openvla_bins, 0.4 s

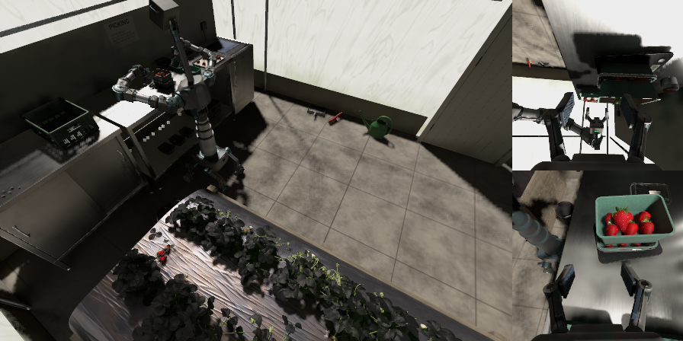R -768 -1010 2226, -28 95 11, -92 -30 27, 76. L -878 -812 2057, 30 -3 95, -91 -30 28, 76. Base. Camera 1360, -1 -65 -76

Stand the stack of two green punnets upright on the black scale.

done
